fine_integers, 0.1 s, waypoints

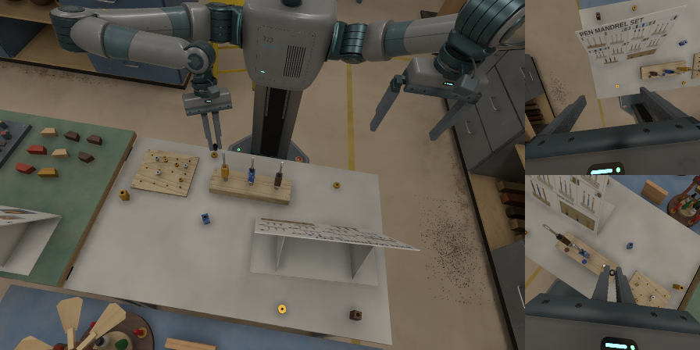R 488 -162 1057, 35 17 -92, 44 -90 0, 14. L 524 308 1287, 0 0 -100, 0 -100 0, 128. Base. Camera 996 14 1756, -52 -2 -85, -15 99 7
48820,-16194,105737,-29239,-6705,-5904,1431,52448,30829,128660,-31403,-1,42,12800,0,0,0

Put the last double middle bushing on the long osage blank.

47617,-14234,106690,-29616,-5372,-6045,50,52346,30820,128701,-31405,0,16,12800,26,4,1
